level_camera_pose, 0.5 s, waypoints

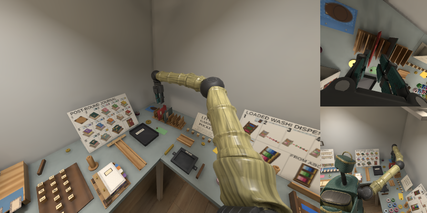R 2 449 878, 15 98 -12, 83 -19 -52, 29. Base. Head -29 30. Camera 635, 0 50 87, 100 0 0
R500612469515598488583481448029 B500500500 E500500

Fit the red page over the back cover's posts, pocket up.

R502618471516598489580480444029
